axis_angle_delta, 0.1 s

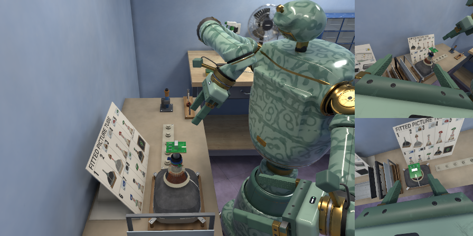R 497 58 1198, 50 -20 -84, -37 -93 0, 70. L 533 393 1210, 49 -81 -31, -87 -50 -7, 110. Base. Camera 798 645 1620, -32 -77 -56, -92 38 -1

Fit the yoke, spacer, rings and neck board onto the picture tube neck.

right position: -0.9 0.4 1.8; rotation: -0.92 0.23 -0.31 0.2
left position: 0.0 0.0 0.0
base: 0.0 0.0 0.0
